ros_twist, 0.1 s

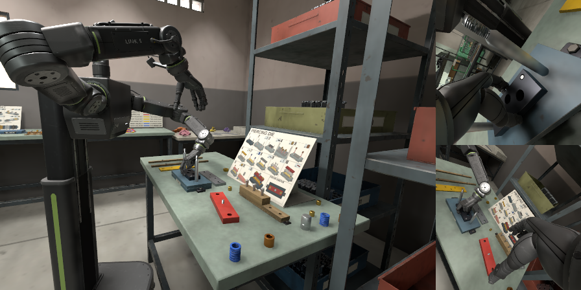R 423 -260 369, 0 0 -100, 70 71 0, 81, tips 13 -10 103, 18 89 104, 3 90 105, -11 90 102, -24 88 86. L 424 53 45, 9 -24 -97, 92 38 -1, 50, tips 13 -8 105, 21 -70 106, 6 -71 105, -8 -36 47, -18 -36 43. Base. Camera 451 -957 372, 11 98 -18, 99 -10 4

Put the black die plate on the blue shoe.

right_twist: {linear: {x: -0.004, y: -0.001, z: 0.001}, angular: {x: 0.00, y: 0.00, z: 0.00}}
right_gripper: {position: 0.081}
right_thumb: {thumb_x: 0.000, thumb_y: 0.000, thumb_z: 0.000}
right_index: {index_x: 0.000, index_y: 0.000, index_z: 0.000}
right_middle: {middle_x: 0.000, middle_y: 0.000, middle_z: 0.000}
right_ring: {ring_x: 0.000, ring_y: 0.000, ring_z: 0.000}
right_little: {little_x: 0.000, little_y: 0.000, little_z: 0.000}
left_twist: {linear: {x: 0.000, y: 0.000, z: 0.000}, angular: {x: 0.00, y: 0.00, z: 0.00}}
left_gripper: {position: 0.037}
left_thumb: {thumb_x: -0.002, thumb_y: 0.150, thumb_z: 0.010}
left_index: {index_x: 0.011, index_y: -0.080, index_z: 0.000}
left_middle: {middle_x: 0.010, middle_y: -0.081, middle_z: 0.010}
left_ring: {ring_x: 0.000, ring_y: 0.000, ring_z: 0.000}
left_little: {little_x: 0.000, little_y: 0.000, little_z: 0.000}
cmd_vel: {linear: {x: 0.000, y: 0.000}, angular: {z: 0.00}}
